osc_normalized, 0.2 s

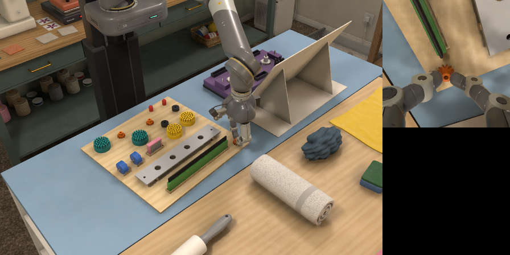R 759 49 896, -6 2 -100, -97 25 6, 9, tips 0 -17 175, 30 112 167, 0 15 178, -30 112 167. Base. Camera 1562 -632 1808, -65 41 -64, 56 83 -4

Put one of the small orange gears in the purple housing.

[-0.006, -0.002, 0.008, 0.000, 0.000, 0.000, 1.00, 0.000, 0.006, 0.000, 0.000, 0.000, 0.000, 0.000, 0.000, 0.000, 0.000, -0.024, 0.011, 0.000, 0.000, 0.000]
